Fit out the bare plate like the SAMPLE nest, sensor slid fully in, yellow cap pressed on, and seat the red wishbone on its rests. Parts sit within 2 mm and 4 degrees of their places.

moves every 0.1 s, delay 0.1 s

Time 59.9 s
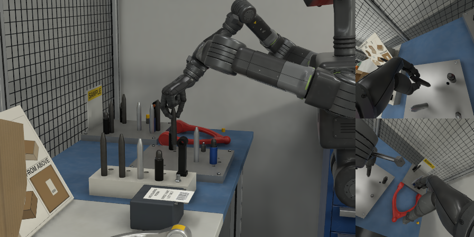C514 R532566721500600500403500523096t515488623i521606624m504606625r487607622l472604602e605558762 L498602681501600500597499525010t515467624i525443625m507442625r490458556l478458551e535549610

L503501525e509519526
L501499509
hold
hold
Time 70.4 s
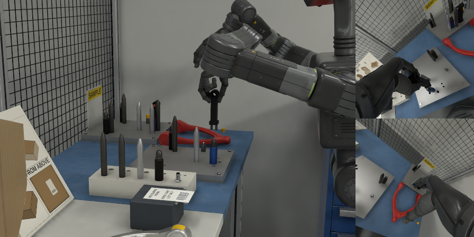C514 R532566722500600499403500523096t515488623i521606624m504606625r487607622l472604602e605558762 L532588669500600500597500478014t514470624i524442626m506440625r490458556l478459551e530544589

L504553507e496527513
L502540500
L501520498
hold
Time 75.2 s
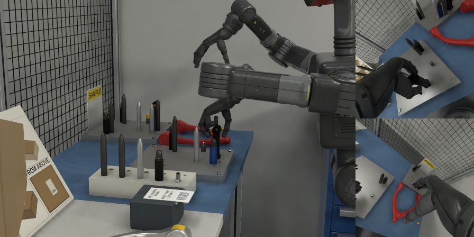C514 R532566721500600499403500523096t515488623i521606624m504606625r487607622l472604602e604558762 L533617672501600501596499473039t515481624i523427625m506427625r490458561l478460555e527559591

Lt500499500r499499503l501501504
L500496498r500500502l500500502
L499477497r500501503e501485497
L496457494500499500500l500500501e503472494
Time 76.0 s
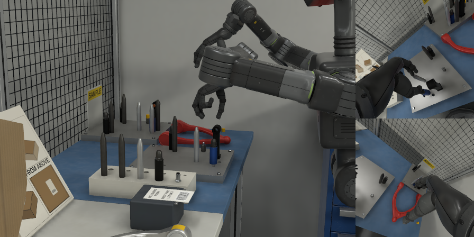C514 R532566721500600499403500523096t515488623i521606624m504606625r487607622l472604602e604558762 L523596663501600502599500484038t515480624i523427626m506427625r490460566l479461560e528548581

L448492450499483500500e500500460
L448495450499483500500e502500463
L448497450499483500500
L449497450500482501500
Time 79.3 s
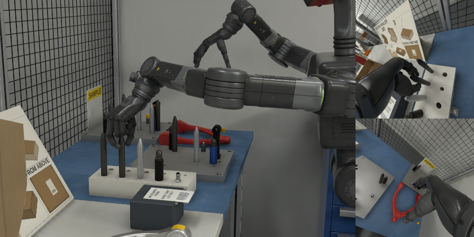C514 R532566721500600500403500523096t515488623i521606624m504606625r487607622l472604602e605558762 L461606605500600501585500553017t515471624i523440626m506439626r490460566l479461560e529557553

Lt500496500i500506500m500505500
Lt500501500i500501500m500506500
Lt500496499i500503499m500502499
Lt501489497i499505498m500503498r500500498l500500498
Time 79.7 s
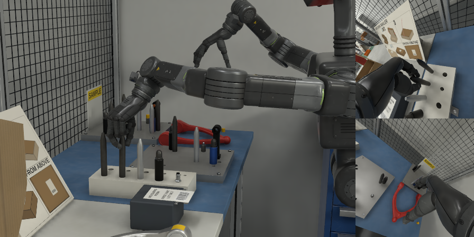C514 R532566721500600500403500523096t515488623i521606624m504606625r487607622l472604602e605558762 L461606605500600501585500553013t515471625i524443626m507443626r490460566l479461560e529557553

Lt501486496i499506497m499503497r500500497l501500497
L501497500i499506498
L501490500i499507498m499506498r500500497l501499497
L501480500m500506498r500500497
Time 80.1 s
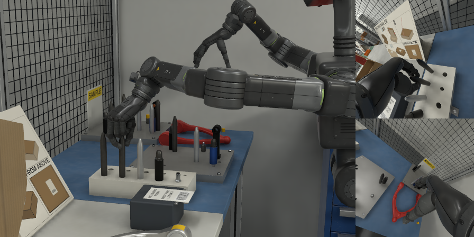C514 R532566721500600500403500523096t515488623i521606624m504606625r487607622l472604602e605558762 L461605605500600500585500553011t515468624i524443626m506442625r490460563l479461557e529557553

L505469502500501500500t501487496i498509497l500500498e502482502
L513464508500503500500t501485496m500507497r500500497l500500498e503481501
L529466520500507500500t502484495i498509496l500500498e503481501
L543472531500511500500r500499497l500499498
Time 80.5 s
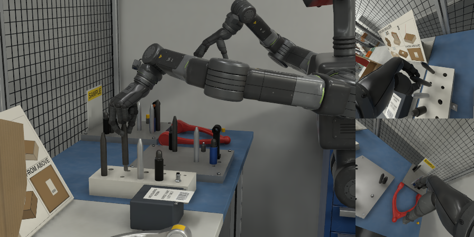C514 R532566721500600500403500523096t515488623i521606624m504606625r487607622l472604602e605558762 L466594608500600501587500549010t515468624i524443626m506443625r490460559l479460554e530551553

L552479538500513500500l500499498
L555482540500514500500l500499498
L556483540500515500500r499499498
L556483540500515499500e500486515
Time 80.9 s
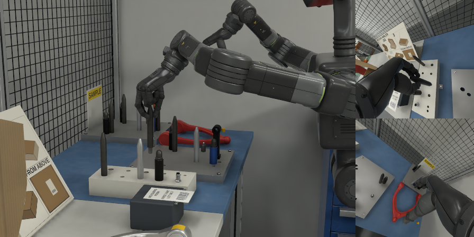C514 R532566721500600499403500523096t515488623i521606624m504606625r487607622l472604602e605558762 L486587624499600500595501532010t515468624i525444625m506443625r490459557l478459551e531546555

L556483540500514499500e500483521
L556482540500514499500e500483524
L556483540500515500500e504475526
L555482540500515500500e506473529
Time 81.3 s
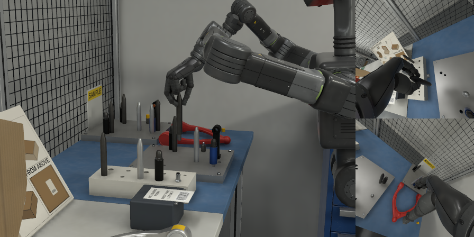C514 R532566721500600499403500523096t515488623i521606624m504606625r487607622l472604602e605558762 L507581640500600500599500514010t515468624i525444625m506443625r490458556l478459551e531539564

L556483540500515500500e506476533
L555486540501514499500e508477534
L554498538501514499500e510478535
L548515534500512499500e506489534
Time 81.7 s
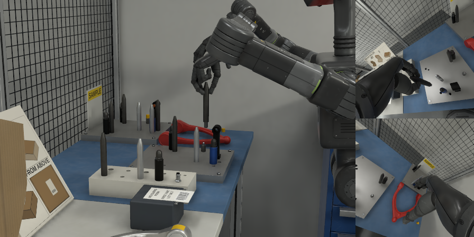C514 R532566721500600499403500523096t515488623i521606624m504606625r487607622l472604602e605558762 L527576656499600500600501494010t515468624i525444625m506443625r490458556l478459551e534529577

L534538523500509499500e498508529
L517554512e491522521
L505560502e489529514
L501552499501501500500e491526510
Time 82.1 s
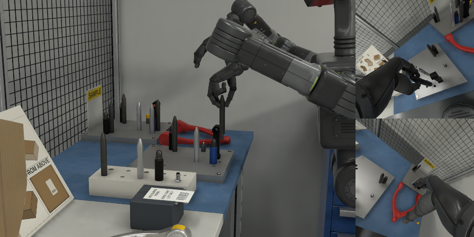C514 R532566721500600499403500523096t515488623i521606624m504606625r487607622l472604602e604558762 L537595662500600500599500487010t515468624i525444625m506443626r490458556l478459551e532535586

L501531498
L502511499
hold
hold
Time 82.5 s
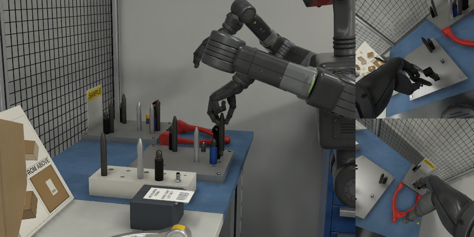C514 R532566721500600500403500523096t515488623i521606624m504606625r487607622l472604602e604558762 L537603662500600500599500486010t515468624i525444625m506443626r490458556l478459551e531540587

hold
hold
L500498498
L500498498
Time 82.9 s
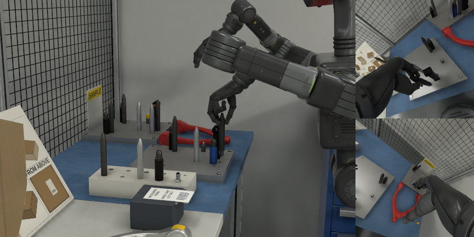C514 R532566721500600499403500523096t515488623i521606624m504606625r487607622l472604602e604558762 L537603662500600500599500486010t515468624i525444625m506443626r490458556l478459551e531540587

L500498498
hold
Lt503484495i497510497m500508496r500499500l500499500
hold
hold
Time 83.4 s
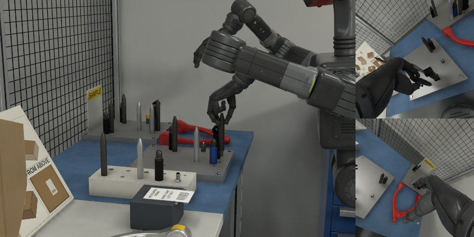C514 R532566721500600499403500523096t515488623i521606624m504606625r487607622l472604602e604558762 L536603662500600500599500486010t516468624i524443626m506443625r490458556l478458551e531540587

hold
hold
hold
hold
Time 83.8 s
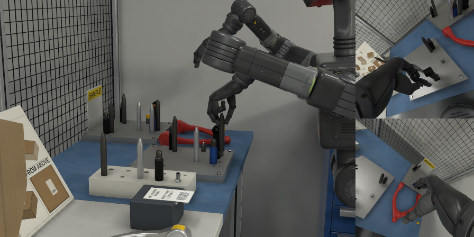C514 R532566721500600499403500523096t515488623i521606624m504606625r487607622l472604602e604558762 L536603662500600500599500486010t516468624i524443626m507443625r490457556l478458551e531540587

hold
L497502498
L494505497
L494508497
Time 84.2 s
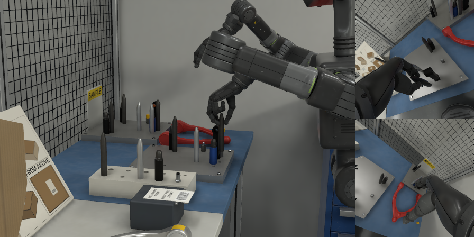C514 R532566721500600499403500523096t515488623i521606624m504606625r487607622l472604602e604558762 L535605662500600500599500486010t516468624i524443626m507443625r490457556l478458551e530541586

L498508498
L501507499
L502505499
L502505498501500501500
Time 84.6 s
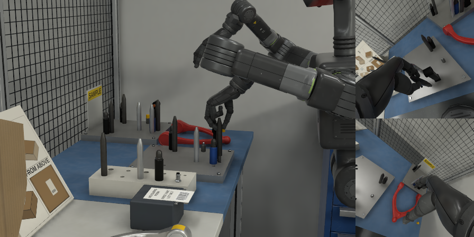C514 R532566721500600499403500523096t515488623i521606624m504606625r487607622l472604602e604558762 L534608662500600500599500486010t516468624i524443626m507443625r490457556l478458551e530543586

L503505497502500502500
L503507497
L502508497
L501508498
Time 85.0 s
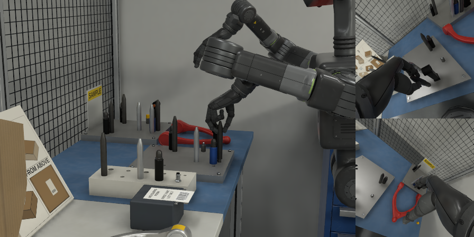C514 R532566721500600499403500523096t515488623i521606624m504606625r487607622l472604602e604558762 L535611661498600502599502486010t516468624i524443626m507443625r490457556l478458551e529544586

L501506499
hold
hold
Lt501484495m499507497
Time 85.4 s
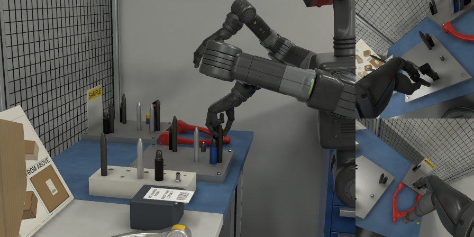C514 R532566721500600499403500523096t515488623i521606624m504606625r487607622l472604602e604558762 L535613661498600502599502486010t516468624i524443626m506443625r490457556l478458551e529546587

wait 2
L500500499t501492498i499505498m500504498
Lt501500500i501500500m501500500
Lt500501500i500499500m500499500
Lt500501500i500498500m500498500
Lt500502500i499498500m500497500
Lt500502500i499497500m500497500
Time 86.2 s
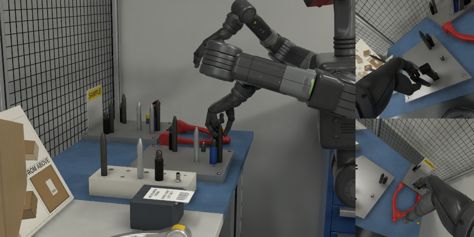C514 R532566721500600499403500523096t515488623i521606624m504606625r487607622l472604602e604558762 L535613661498600502599502486015t516471624i524441626m506441625r490457556l478458551e529546587

Lt500509500i499489500m500490500r500501502l501502502
Li500489499m500490500r500502506l500501503
Lt499505500l501502505
Lt499500500l500501503
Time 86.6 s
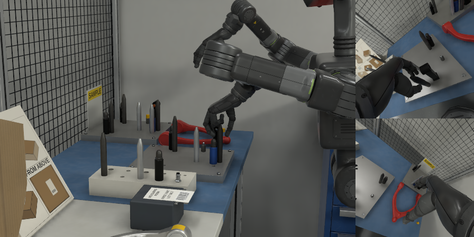C514 R532566721500600499403500523096t515488623i521606624m504606625r487607622l472604602e604558762 L535613661498600502599502486033t516479624i524430625m506431625r490459561l478459554e529546587

Lr500500502
Lr500500502l500500502
L499487497t500499500r500500502
L496467494r500500502e505480489
L485455484500501500500r500500502l500500502e505476471
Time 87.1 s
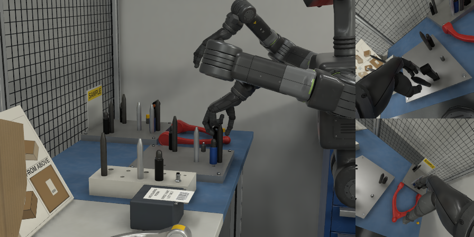C514 R532566721500600499403500523096t515488623i521606624m504606625r487607622l472604602e604558762 L534609661498600502599502486032t515477625i524429625m506430625r490460564l478460558e529543585

L471458470500503500500e505480451
L458470456500504500500l501500501
L451481450500504500500
L449488448499504499500l501501501
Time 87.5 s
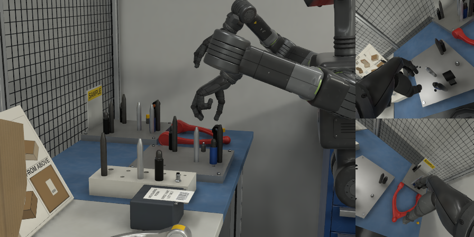C514 R532566721500600499403500523096t515488623i521606624m504606625r487607622l472604602e604558762 L520596647498600502598502481032t515477625i524429625m506430625r490460566l479460559e531539563

L448491449499504499500
L448491449499504500500e515511446
L449491449500504500500e517510452
L449490448500504500500e517510459
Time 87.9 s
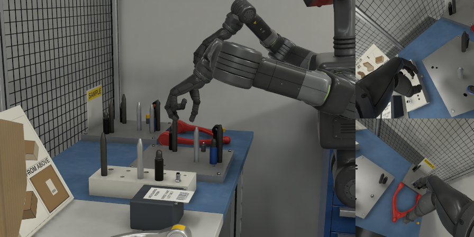C514 R532566721500600499403500523096t515488623i521606624m504606625r487607622l472604602e605558762 L500593627500600501597501476032t515477625i524429625m506430625r490460566l479461560e537543542

L448491448500504500500e515511467
L448496449499504500500
L450504451499504500500
L461519461500504501500
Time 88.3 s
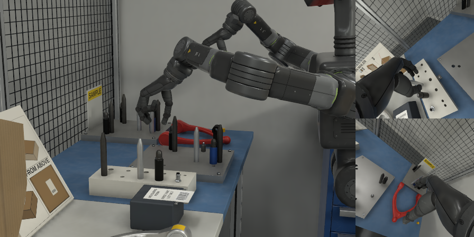C514 R532566721500600500403500523096t515488623i521606624m504606625r487607622l472604602e605558762 L480591608501600500596499471032t515477625i524429625m506430625r490460566l479461560e542548531

L477537476500502501500
L492543491e500516495
L499536498
L501521500
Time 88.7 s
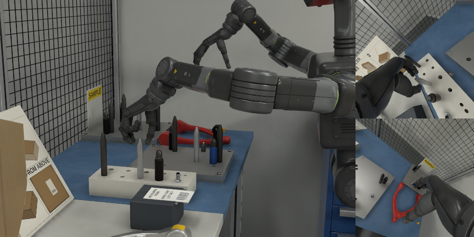C514 R532566721500600500403500523096t515488623i521606624m504606625r487607622l472604602e605558762 L474606601500600500595500469032t515477625i524429625m506430625r490460566l479461560e542555528

L502510500
hold
hold
hold
hold
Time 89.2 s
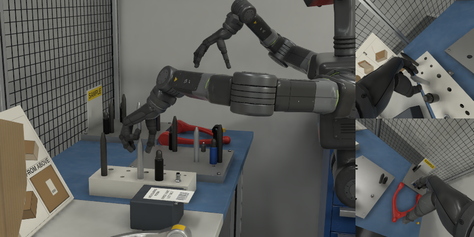C514 R532566721500600500403500523096t515488623i521606624m504606625r487607622l472604602e605558762 L474609601500600500595500469032t515477625i524429625m506430625r490460566l479461560e542556528

hold
L502499501
hold
L502498501
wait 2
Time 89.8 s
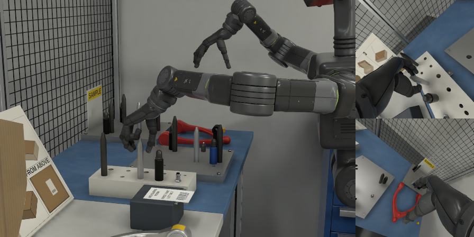C514 R532566721500600500403500523096t515488623i521606624m504606625r487607622l472604602e605558762 L474608602500600500595500469032t515477625i524429625m506430625r490460566l479461560e542556528

hold
Lt500495500i500504500m500505500
hold
Lt500495500i500504500m500505500
Lt500495500i500504500m500506500
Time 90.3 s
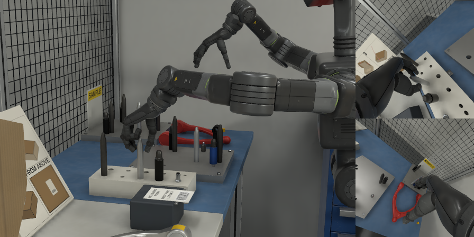C514 R532566721500600500403500523096t515488623i521606624m504606625r487607622l472604602e605558762 L474608602500600500595500469023t515472625i524433625m506435625r490460566l479461560e542556528

Lt500496500i500504500m500505500
Lt500496500i500504500m500506500
Lt500495500i500504500m500506500
Lt499500500i500504500m500501500
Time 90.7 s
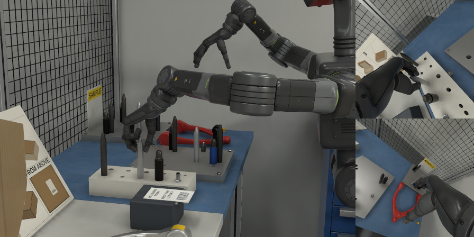C514 R532566721500600500403500523096t515488623i521606624m504606625r487607622l472604602e605558762 L474608602500600500595500469015t515468625i524438625m507440626r490460566l479461560e542556528

Li500505500
Lt500500499i500505500
Li500505500
Lt501493498i500501499m500504498l500500499
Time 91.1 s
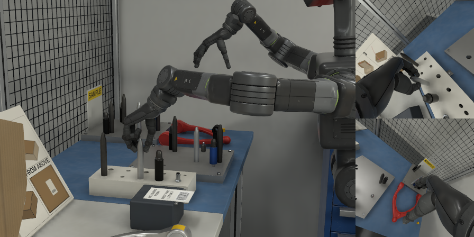C514 R532566721500600500403500523096t515488623i521606624m504606625r487607622l472604602e605558762 L474608602500600500595500469014t515470625i524442626m506440626r490460566l479461560e542556528

Lt501487497i499503499m499506498r500500498l500500498
Lt502482495i498505498m499508497r500500497l501500497
L501494500t501486496i498506498
L501486500t501490497i499505497m500506497r500500497l501499497
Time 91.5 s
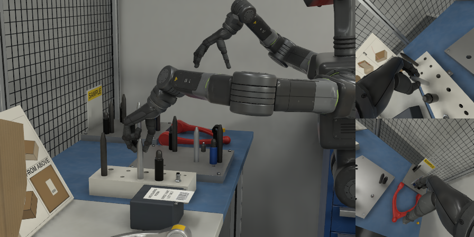C514 R532566721500600500403500523096t515488623i521606624m504606625r487607622l472604602e605558762 L474608602500600500595500469010t515466624i523441626m506441626r490460563l479461557e542556528

L502476502t500490497r500500497
L507469505t500488497i499506498m500507497l500500498
L519471515500498500500t500486496i499507498r500500497l500500498
L535481528500495500500t501485495m500508496l500500498e496485511
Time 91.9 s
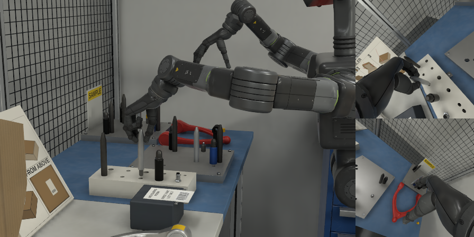C514 R532566721500600500403500523096t515488623i521606624m504606625r487607622l472604602e605558762 L477599604500600500595500470011t515467624i524442625m506441626r490460560l479461554e542552529

L547492540500494500500r500499497l500499498e492485517
L552499544500493500500m500509496l500499498e488487524
L552500544500493500500r500499498e486487529
L552501543500493500500e484487538
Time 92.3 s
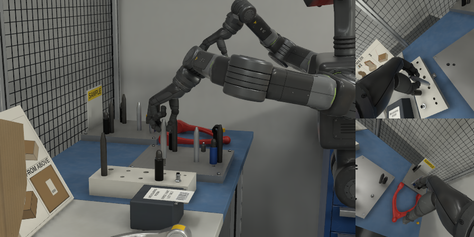C514 R532566721500600500403500523096t515488623i521606624m504606625r487607622l472604602e605558762 L495598620500600501598501479010t515466624i524442625m507441625r490459557l478459552e538547537

L553502543500493499500r500499499l500499499e484485544
L553501544500493499500
L553502544500493500500
L553502544500493500500r499499499
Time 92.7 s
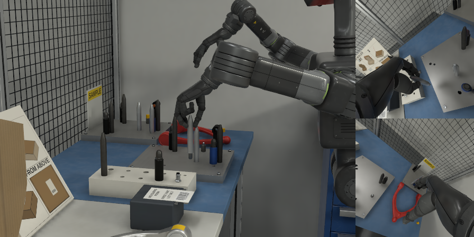C514 R532566721500600500403500523096t515488623i521606624m504606625r487607622l472604602e605558762 L515599638500600500599500488010t515466624i524442625m507441625r490458556l478458551e532542555

L547509538500494500500
L535518528500496499500e495501548
L520521515500497499500
L509513505
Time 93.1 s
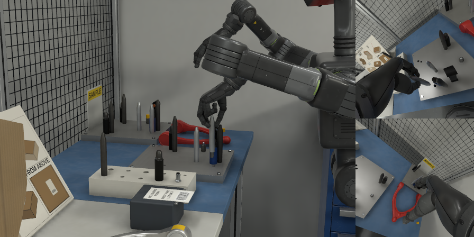C514 R532566722500600499403500523096t515488623i521606624m504606625r487607622l472604602e604558762 L530605650500600500600500494010t515466624i524442625m507441626r490458556l478458551e529542574

hold
hold
hold
hold
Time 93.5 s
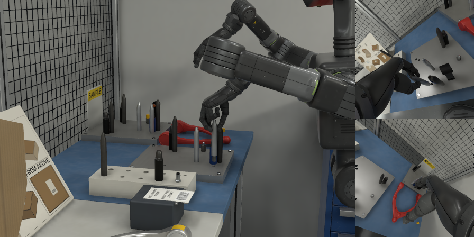C514 R532566721500600500403500523096t515488623i521606624m504606625r487607622l472604602e604558762 L530606650500600500600500495010t515466624i524442625m507441626r490458556l478458551e529542575

hold
hold
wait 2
L500501501
L499505503
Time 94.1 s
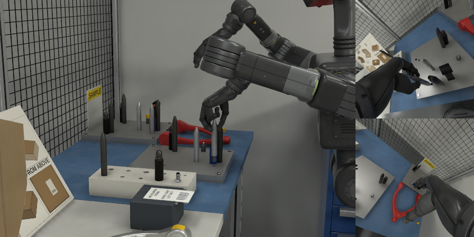C514 R532566721500600499403500523096t515488623i521606624m504606625r487607622l472604602e604558762 L530606650500600500600500495010t515466624i524442625m507441626r490458556l478458551e529542575

L500508503
L500508501
L501506499
L501505499
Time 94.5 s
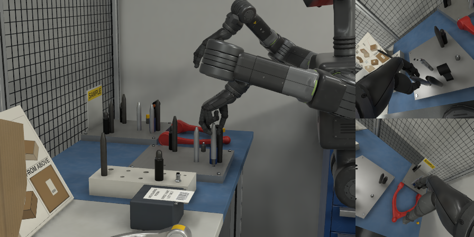C514 R532566721500600499403500523096t515488623i521606624m504606625r487607622l472604602e604558762 L529610651500600500600500495010t515466624i524442625m507441626r490458556l478458551e528545577

L502504499500500501500
L502505498
L502507498501500501500
L501509498
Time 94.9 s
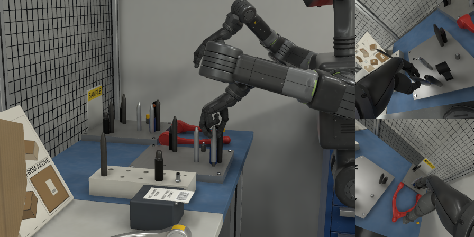C514 R532566721500600499403500523096t515488623i521606624m504606625r487607622l472604602e604558762 L530612651499600500600501495010t515466624i524442625m507441626r490458556l478458551e528546577

L501508499
L501506499
hold
hold
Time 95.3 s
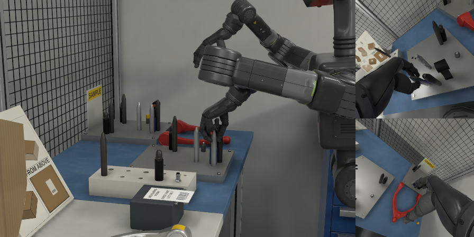C514 R532566721500600499403500523096t515488623i521606624m504606625r487607622l472604602e604558762 L530615651499600501600501495010t515466624i524442625m507441626r490458556l478458551e528548578

hold
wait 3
L500499498
hold
hold
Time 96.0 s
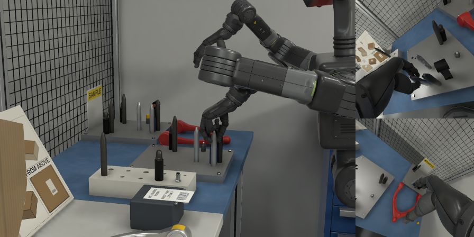C514 R532566721500600499403500523096t515488623i521606624m504606625r487607622l472604602e604558762 L530615651499600501600501495010t515466624i524442625m507441626r490458556l478458551e528548578

L501499498t500486495i498508497r500499500
hold
Lt500489497i498506498m499507497
Lt500496499i500502499m500502499r500501500
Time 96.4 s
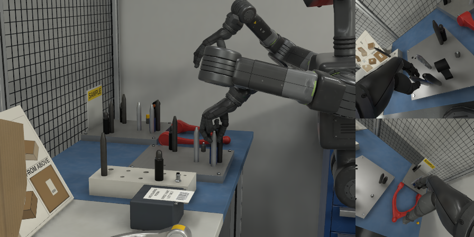C514 R532566721500600499403500523096t515488623i521606624m504606625r487607622l472604602e604558762 L530615651499600501600501495012t515468624i524441625m506440626r490458556l478458551e527548577

Lt501500500i500499500m500499500
Lt500501500i501498500m500498500
Lt500502500i500498500m500498500
Lt500502500i500498500m500498500
Lt500505500i500494500m500494500r500500501l500501501
Lt500510500i500489500m500489500r500502503
